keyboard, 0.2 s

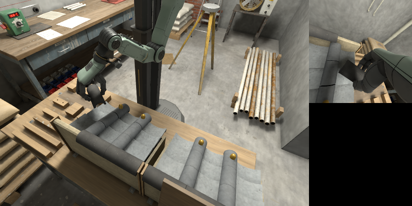R -260 529 555, 1 100 1, -87 2 -49, 46, tips 20 23 149, 31 88 150, 8 88 150, -14 52 68. Base. Camera 788, 2 72 69, 100 -3 0

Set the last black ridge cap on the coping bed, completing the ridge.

> a18 r13 s43 q8 j1 x15
